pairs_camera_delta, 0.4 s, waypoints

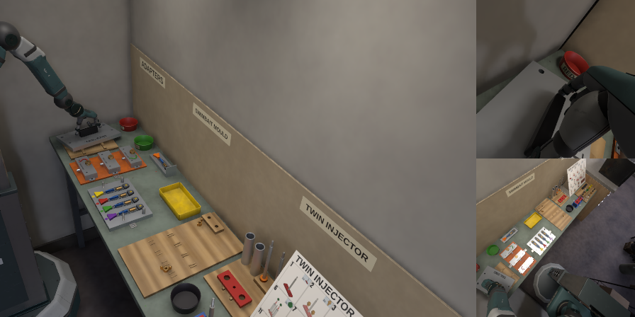R -721 -141 1844, -19 76 62, 68 -35 64, 72, tips 15 -12 123, 15 106 124, 6 44 74. Base. Camera 1069, 12 -82 -57

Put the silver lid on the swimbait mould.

position x=+0 y=+0 z=+0 rotation rx=-0.1 ry=+0.1 rz=+0.0 grip=-27 thumb thumb_x=+1 thumb_y=+28 thumb_z=+3 index index_x=+1 index_y=-30 index_z=+4 middle middle_x=+0 middle_y=+0 middle_z=-2 | base forward=+0 left=+0 turn_left=+0.0
